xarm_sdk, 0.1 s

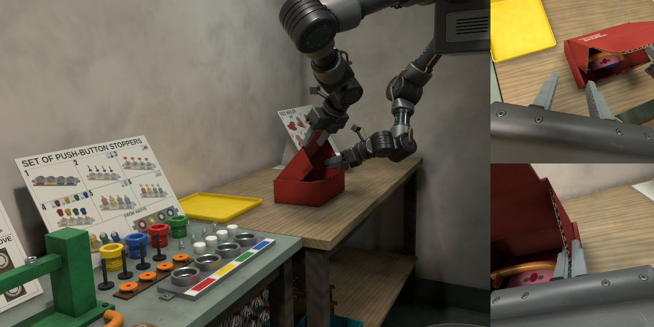R 525 -104 844, 94 1 -34, 1 -100 -1, 2. L 462 181 962, 58 -29 -76, -51 -86 -7, 45. Base. Camera -70 1464 1160, 51 -84 -18, -86 -51 -5
right.set_servo_cartesian([525.0, -104.0, 844.4, -178.5, -70.2, -1.1])
right.set_gripper_position(15)
left.set_servo_cartesian([462.1, 181.1, 961.5, -175.0, -40.4, -34.2])
left.set_gripper_position(346)
base.move(0.0, 0.0, 0.0)

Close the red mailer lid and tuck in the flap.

right.set_servo_cartesian([525.6, -104.0, 843.4, -178.8, -69.8, -0.6])
right.set_gripper_position(0)
left.set_servo_cartesian([470.6, 177.8, 977.5, -175.7, -36.2, -42.7])
